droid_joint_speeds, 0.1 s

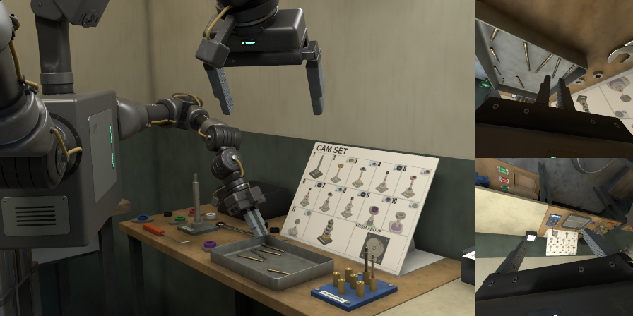R joints -3 131 15 94 -53 66 68, 445 -429 453, 21 53 -82, -93 37 0, 110. L joints 92 64 -111 129 -43 -21 103, 473 281 58, 40 -35 -85, 65 76 0, 15. Torso joints 724. Base. Camera 384 -1127 502, 2 99 -17, 100 -3 -3

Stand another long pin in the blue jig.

[-0.02, 0.00, 0.01, -0.01, 0.01, 0.00, 0.00, 0.00, -0.17, -0.04, -0.02, -0.12, 0.12, -0.06, -0.20, 0.87, 0.000, 0.000, 0.000, 0.00]
